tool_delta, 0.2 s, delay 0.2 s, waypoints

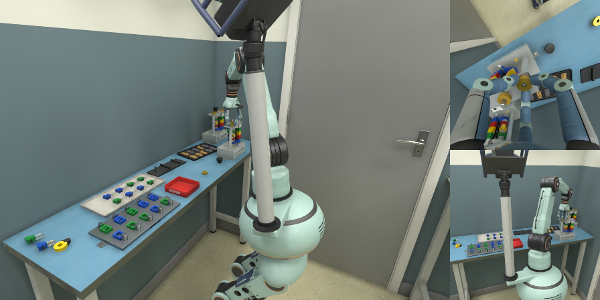R 44 386 1415, 0 100 0, -100 0 -8, 20, tips 0 -19 145, 15 9 145, -14 10 144. Base. Camera 597, 1 36 93, 100 -3 0

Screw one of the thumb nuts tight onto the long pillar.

R501500500500500603486t500519490i477483483m521484485 B500499500
